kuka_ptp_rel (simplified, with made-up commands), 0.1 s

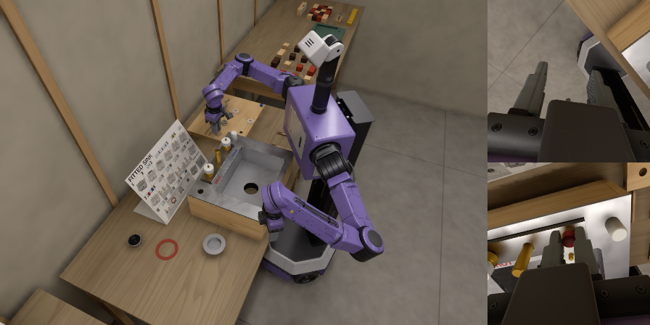R joints 95 54 96 114 55 122 -123, 448 -189 283, -1 -1 -100, -62 -78 1, 17. L joints 152 101 54 128 -15 -156 99, 340 399 327, 0 0 -100, 0 -100 0, 51. Torso joints 764. Base. Camera 540 917 1323, -13 -64 -76, -98 20 0

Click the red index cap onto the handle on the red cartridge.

R: PTP_REL {A1 0.18, A2 -4.54, A3 0.53, A4 -3.50, A5 -0.57, A6 0.76, A7 0.31}
R: GRIP(1.1)
L: PTP_REL {A1 -0.04, A2 -0.09, A3 0.11, A4 -0.06, A5 0.15, A6 -0.06, A7 0.07}
